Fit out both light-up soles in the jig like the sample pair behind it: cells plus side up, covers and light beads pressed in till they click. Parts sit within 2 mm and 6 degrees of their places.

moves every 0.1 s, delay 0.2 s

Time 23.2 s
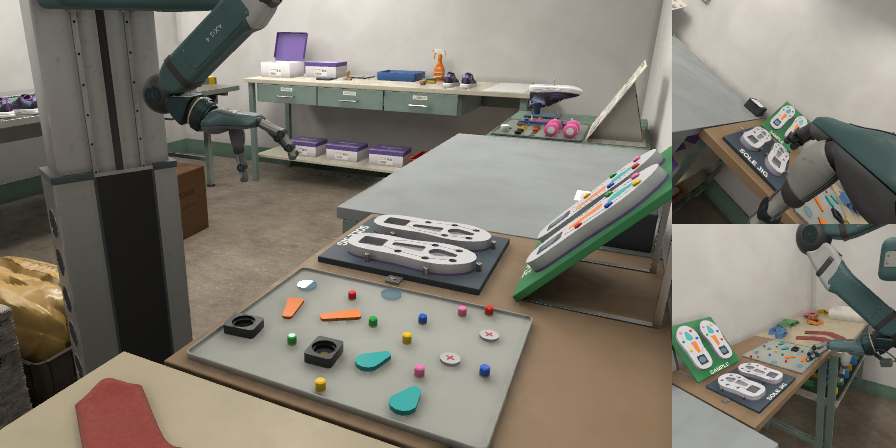C519 R466561509547588491584453472096t515488623i521606624m504606625e477465501

hold
Rm500498500
Ri498500500m500481499
Ri496500500m500456485
Ri495500500m501445462
Rm502458456
Ri498500500m502482468
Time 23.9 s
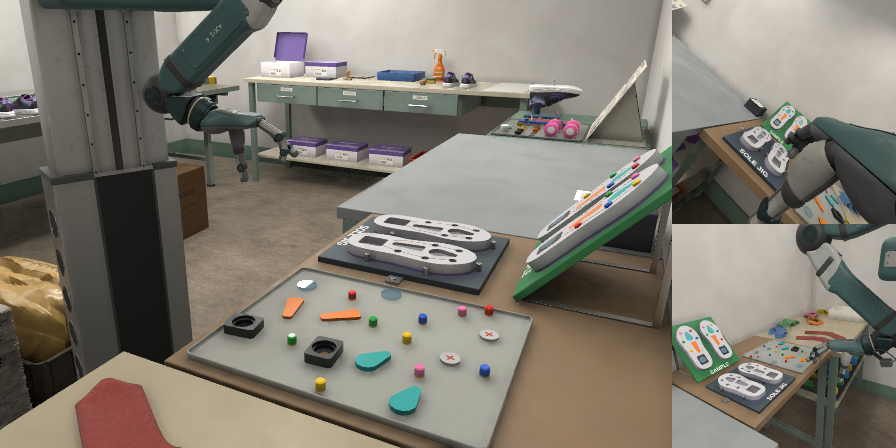C519 R466561509547588491584453472081t515488623i518606624m504562610e477465501

hold
Rm500499494
Rt500501500i499499500m500500496
R503500494500502501500t500511501i499489501
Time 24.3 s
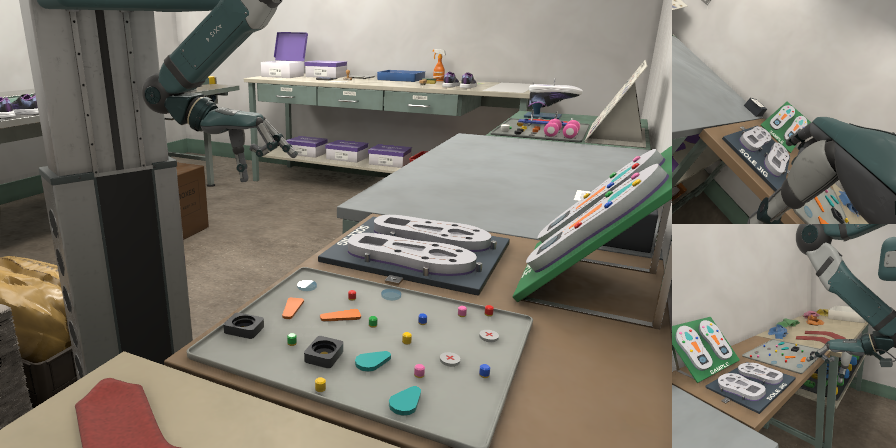C519 R466561509547588491584453472072t515488623i516605624m506544578e477465501

R508501485501505503500t500514501m500500498
R514502473501508505500t500515501i500486501
R519503463502510507500t500513500i500487500
R521504457502511508500t500513500i500487500
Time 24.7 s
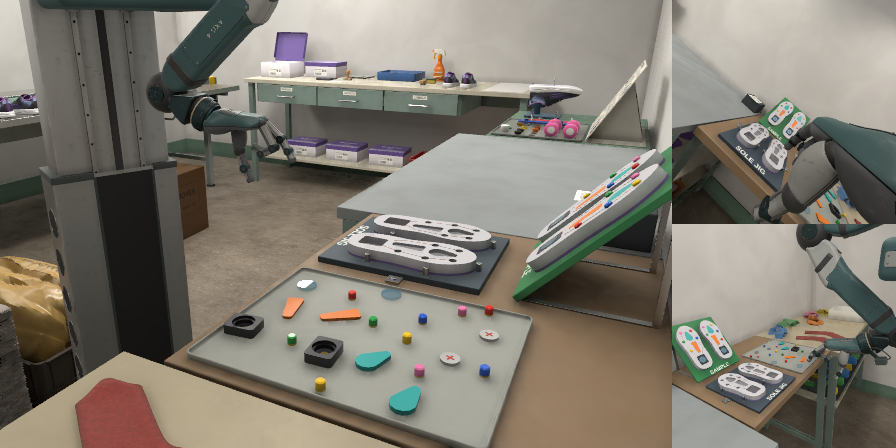C519 R470562501541590488583457465049t515503624i515591625m506544574e476460496

R522504455503511508500t500513500i500489500
R521503455503510508500t500512500i500488500
R522503454503509508500t500510500i500490500
R521503454503508509500t500507500i500495500
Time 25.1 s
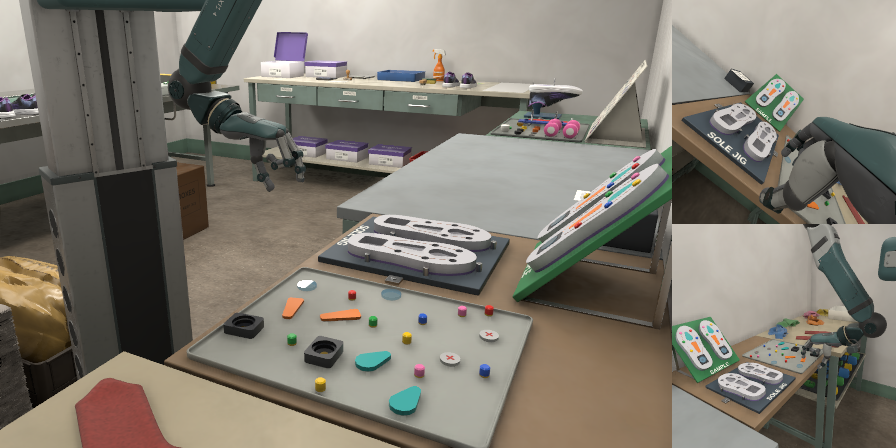C519 R478564485531594487582467453029t515516624i515577625m506544574e472445484

R522503454504507508500t500502500i500497500
R521503454504506508500t500498500
R521504454504506508500t500507498i501489498m500500499
R521504454504505508500t500501500i500498500m500500501
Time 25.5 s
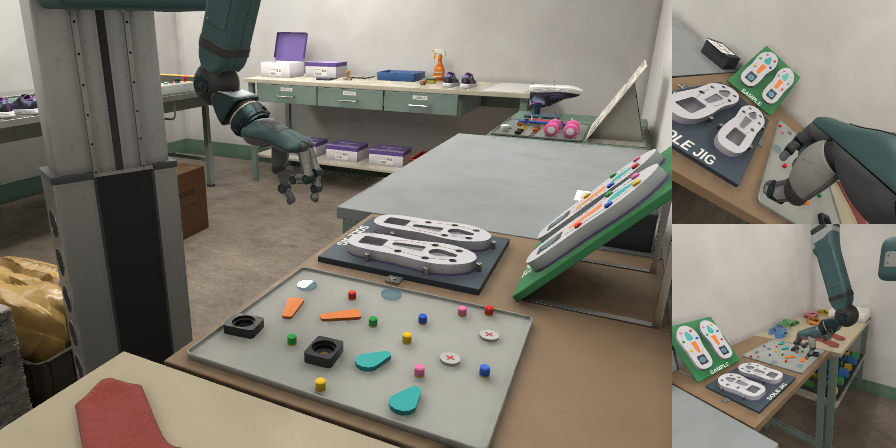C519 R487566467519598489580479443021t515522624i515572625m506544574e467434476

R521504454504505507500t501510498i501491498m500500499
R521503454505504507500t500498501i500504501m500500501
R521504454505504507500
R518503459504503506500
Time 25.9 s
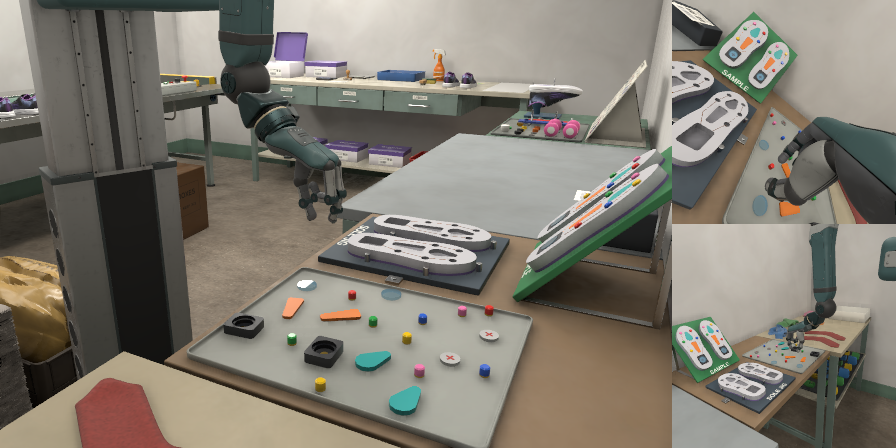C519 R496567449508600495577491437011t516528623i516565624m506543574e462430471

R514503468504502505500i499502500
R508502480502502503500
R503500491501501501500
hold
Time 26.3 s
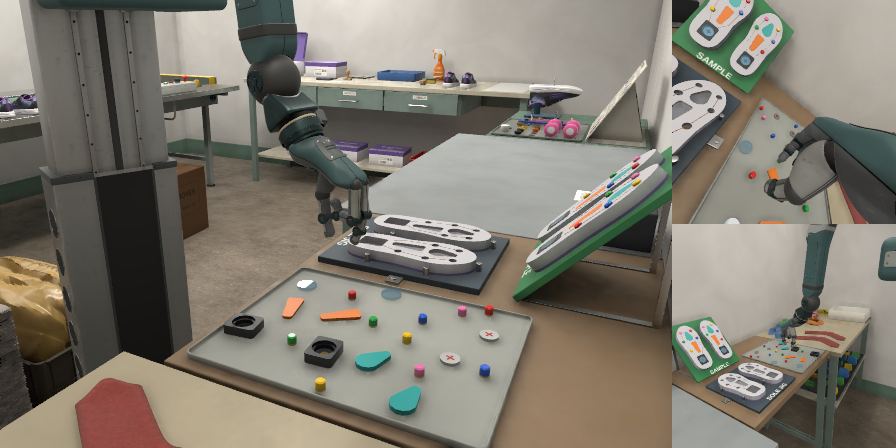C519 R502569436500600500575500434018t515523625i515570625m506543575e460431468

hold
R500500500
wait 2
R501505500
R502513500
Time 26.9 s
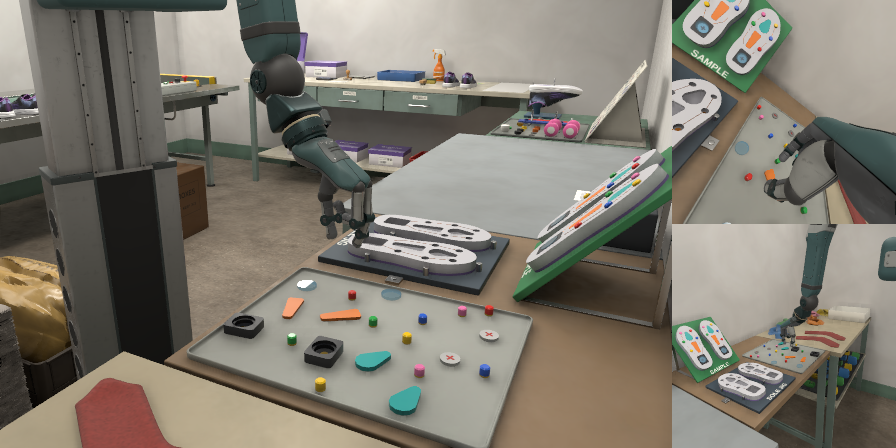C519 R502569435500600500575500433018t515523625i515570625m506543575e460431467

R504524501500499500500
R506533501
R506534501500499500500
R505527500
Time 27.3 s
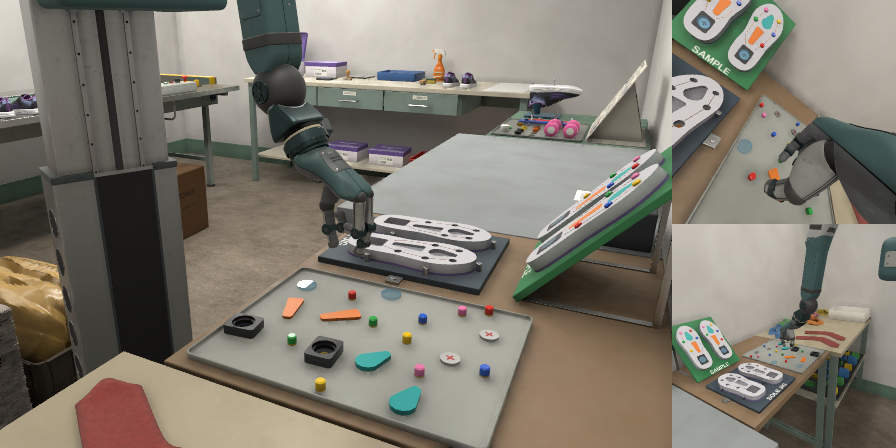C519 R503575435500600500575500434018t515523625i515570625m506543575e461440467

R503516500
hold
hold
hold
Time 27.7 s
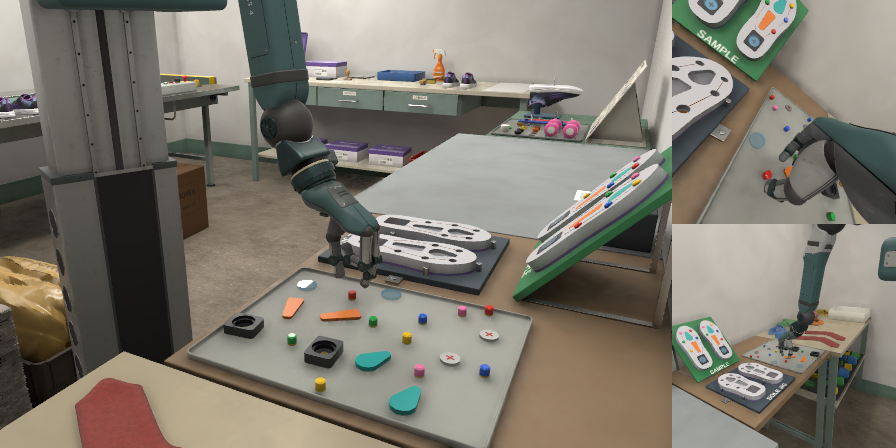C519 R505585435500600500576500435018t515523625i515570625m506543575e462448468

hold
R500505499t500506500i500495500
R500510499
R499514500t500506500
R499512500t500505500i500495500
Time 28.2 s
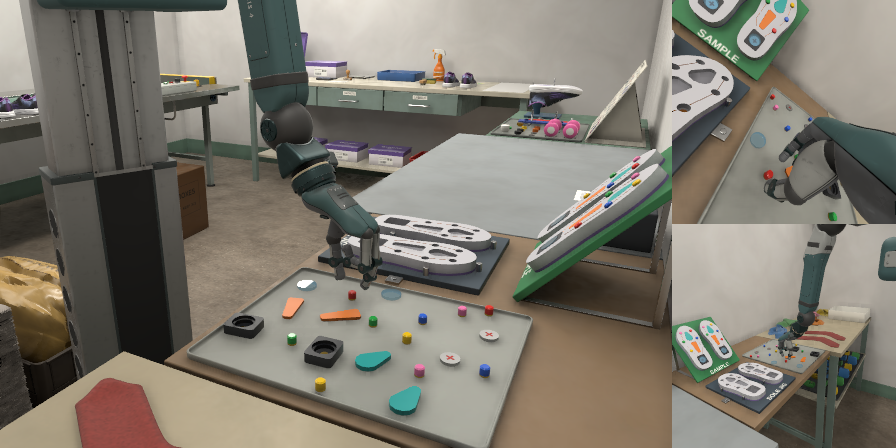C519 R505586435500600500576500434015t515526625i515568625m506543575e461450468

R500508500t500505500i500495500
Rt500505500i500495500
Rt500505500i501495500
Rt500505500i501495500
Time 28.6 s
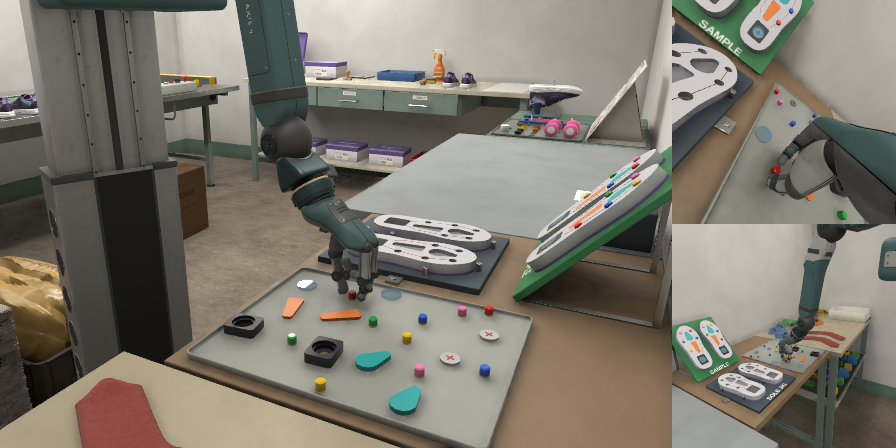C519 R505590435500600500576500434005t515532625i515562625m506543575e461454468

Rt500505500i501495500
Rt500504499i500497499m500500499
R500499500t500505498i500495498m500500497
R500490500
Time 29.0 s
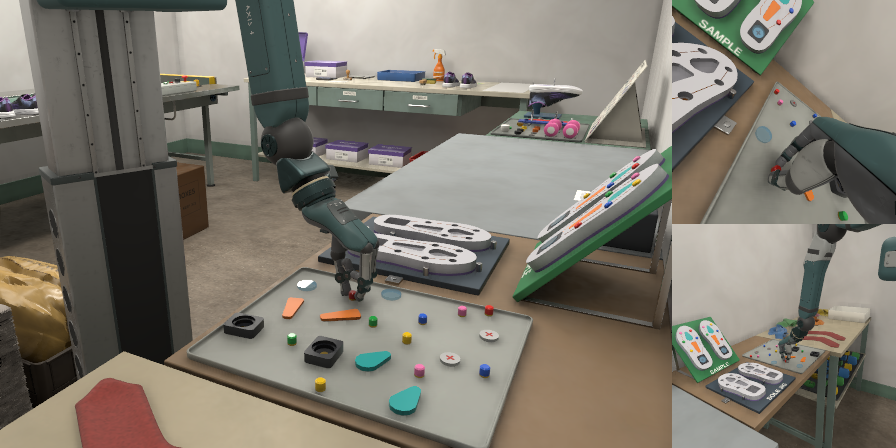C519 R505590435500600500576500434001t515535625i516559626m506543575e461453468

R503480502500499500500t500508498i501492498m500500497
R513474511500496500500t501508498m500500497
R525476521500493500500
R535485529500491500500m500500497
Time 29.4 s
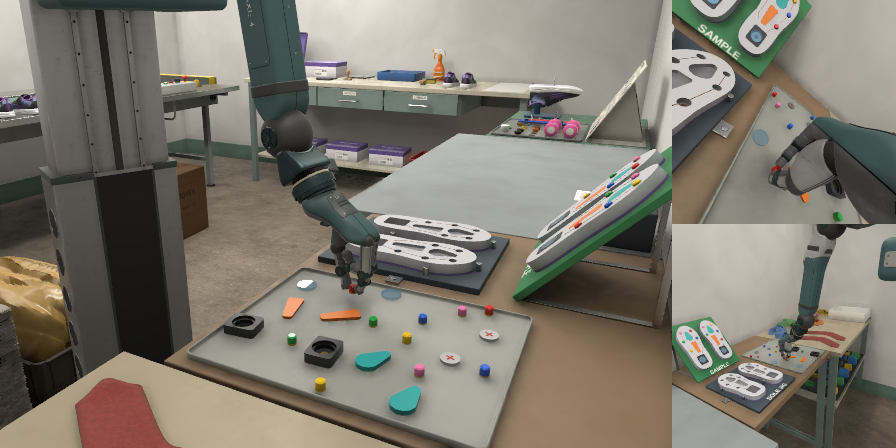C519 R506585436500600500576500435000t515536625i516558626m506544571e462447469

R540495534500490500500
R542500536500490500500m500500497
R543500536500490500500
R543500537500490500500
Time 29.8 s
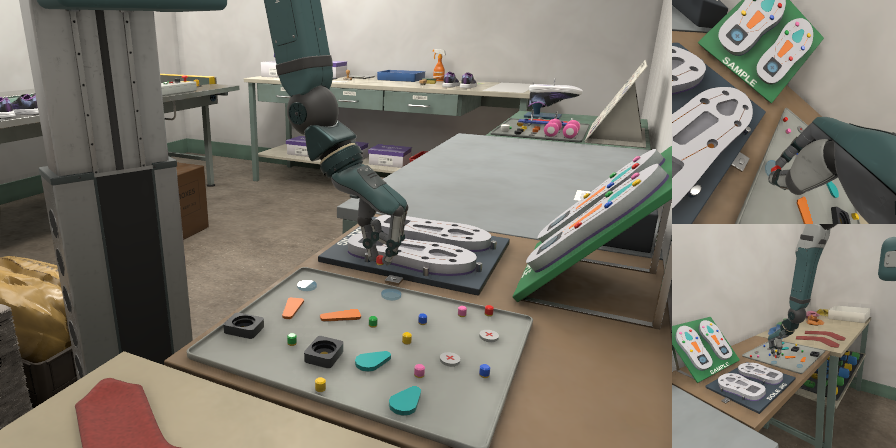C519 R520580448500600500584500446000t515536625i516558626m506544568e469445478

R543500537500490500500
R542500537500491500500
R542499537500491500500
R541500536500491500500
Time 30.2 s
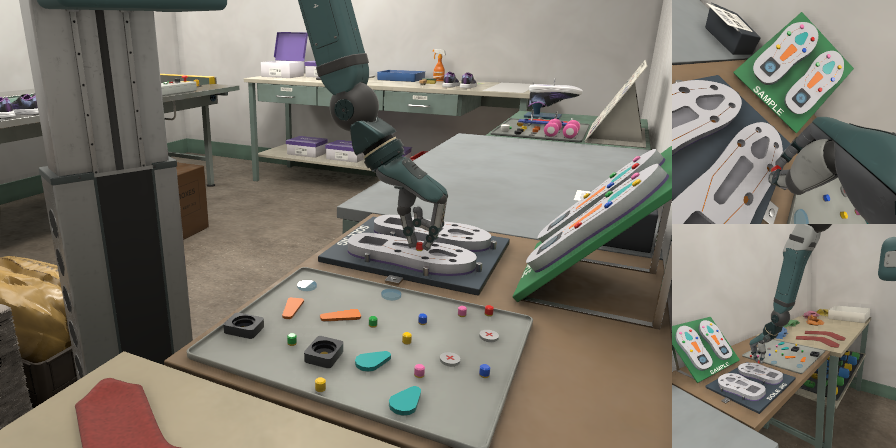C519 R537580462500600500591500458000t515536625i516558626m506544567e475449489

R540500534500492499500
R533503529500494499500
R524505521500496499500
R513503512
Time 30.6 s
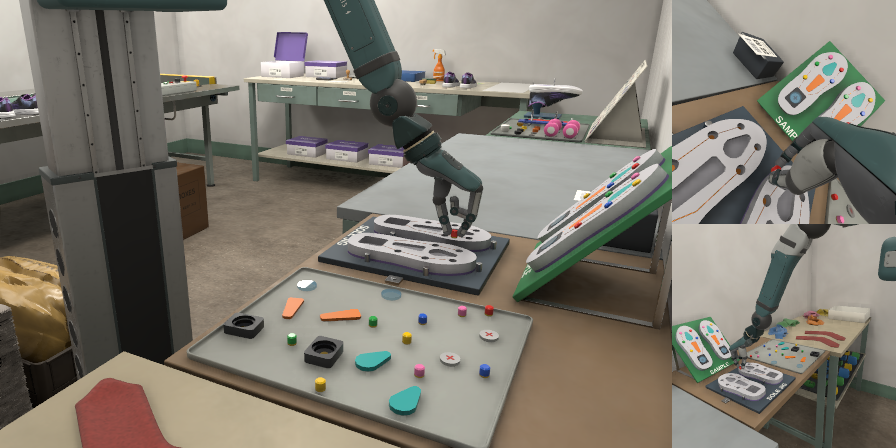C519 R554580476500600500595500469000t515536625i516558626m506544567e478456498

R504501505500499500500
hold
hold
R500500500
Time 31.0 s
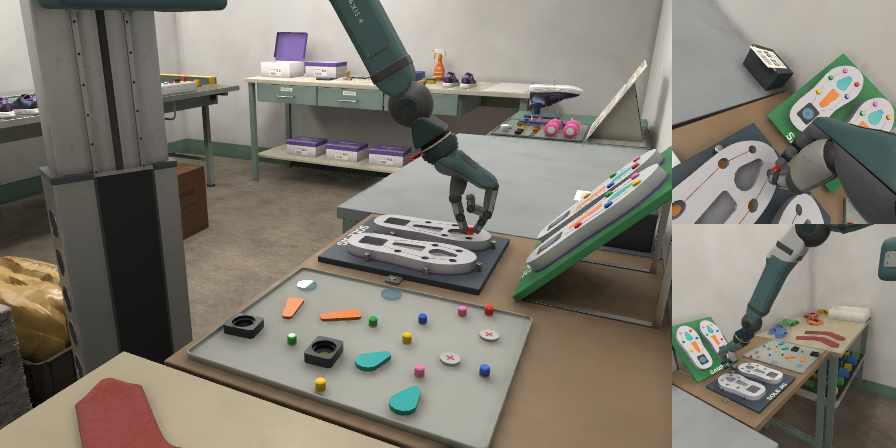C519 R558581480500600500596500472000t515536625i516558626m506544567e478459500

hold
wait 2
R499502500
R499504500
R500504499
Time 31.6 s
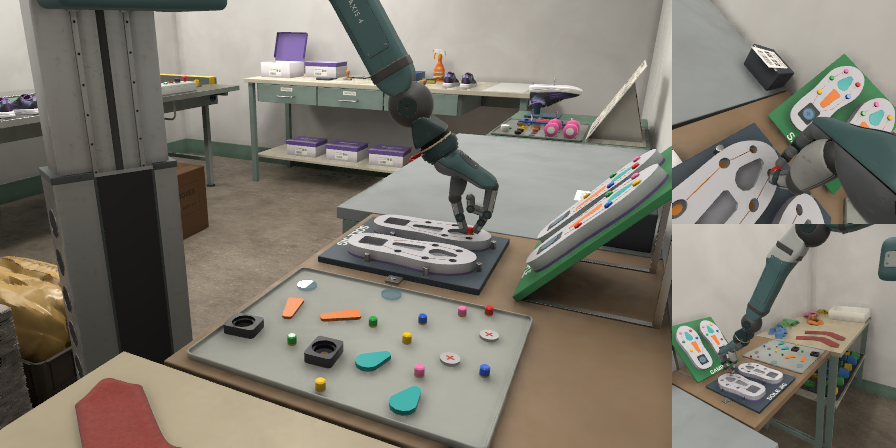C519 R558582480500600500596500472000t515536625i516558626m506544567e478459500

R500503499
R500503500
R500504500
R500503500
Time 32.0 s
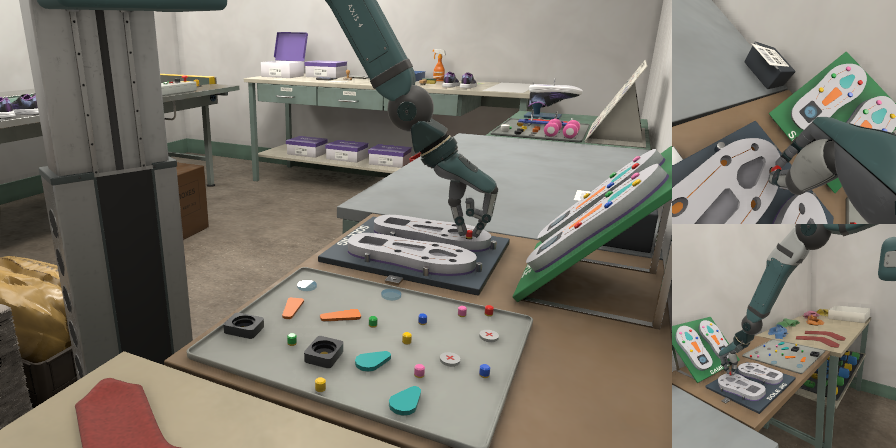C519 R558583480500600500596500472000t515536625i516558626m506544567e477461500

hold
hold
Rt502506499i501495499
Rt500502500i500498500
Rt500499500i500501500
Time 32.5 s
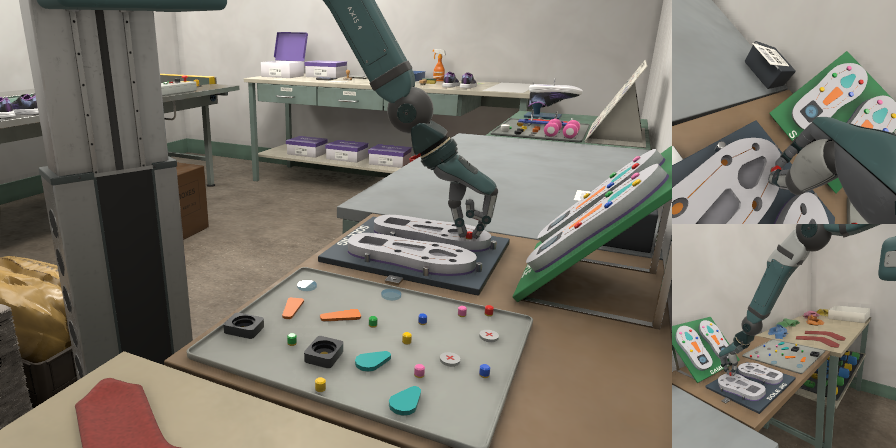C519 R558584480500600500596500472000t515536625i516558626m506544567e477462500

Rt500497500i500503500
Rt500496499i499505499
hold
Rt500496500i499504500
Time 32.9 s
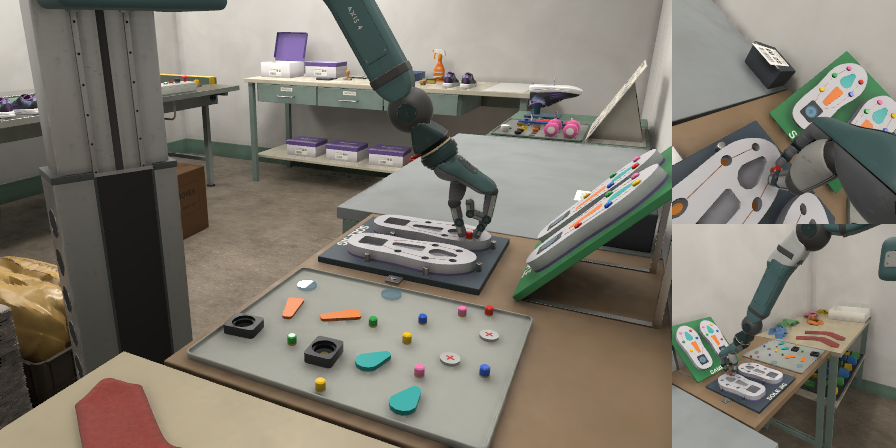C519 R558584480500600500596500472004t515533625i516560625m506544566e477462500

Ri499503501
Rt500497501i499503501
Rt500497501i499503501
R500501500i499504500
R500498500t500498500
R499495500
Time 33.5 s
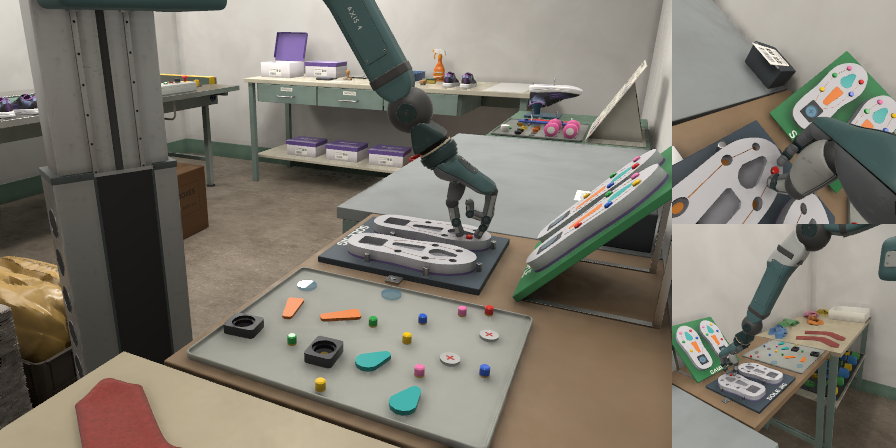C519 R558584480500600500596500472008t515530625i515562626m506544566e477462500

R500494500i500499500m500500501
Rt500502500i500497500m500499503
Rm500498504
Rm500498504
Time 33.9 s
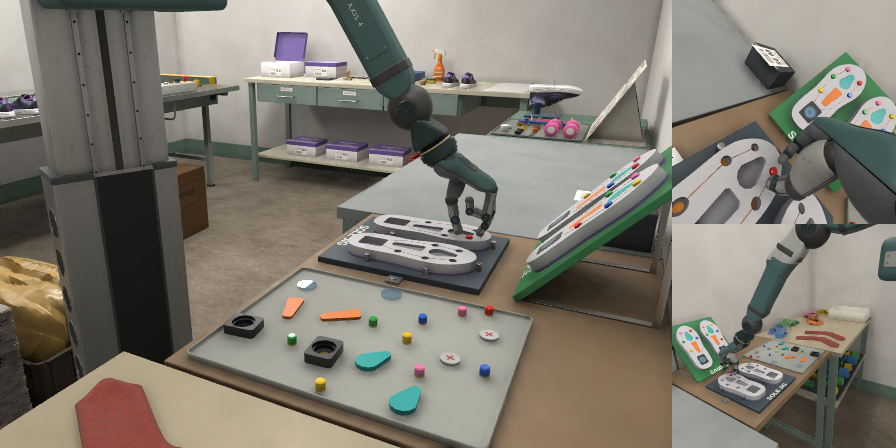C519 R558582480500600500596500472010t515529625i515565626m506544567e478460500

Rt500507500i501494500m500501505
Ri501494500m500502504
Rt500507500i501494500
Rt500507500i500494500
